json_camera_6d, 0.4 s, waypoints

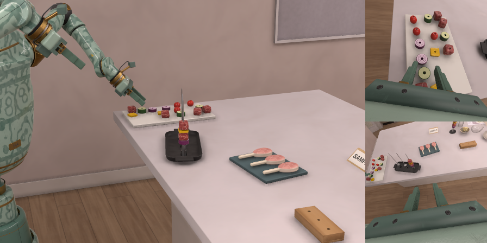R -290 -164 1589, 66 58 48, 38 28 -88, 34. L -169 -87 2386, 72 65 23, 2 32 -95, 43. Base. Camera 734, -1 -95 -32
{"right": {"position": [-0.290, -0.164, 1.589], "rotation": [0.641, -0.766, 0.035, 0.385, 0.282, -0.879], "gripper": 0.034}, "left": {"position": [-0.169, -0.087, 2.386], "rotation": [0.691, -0.690, -0.214, 0.022, 0.317, -0.948], "gripper": 0.043}, "base": [0.000, 0.000, 0.000]}

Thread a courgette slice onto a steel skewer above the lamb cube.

{"right": {"position": [-0.290, -0.163, 1.588], "rotation": [0.642, -0.766, 0.035, 0.385, 0.282, -0.879], "gripper": 0.034}, "left": {"position": [-0.170, -0.055, 2.395], "rotation": [0.693, -0.689, -0.213, 0.024, 0.318, -0.948], "gripper": 0.043}, "base": [0.000, 0.000, 0.000]}
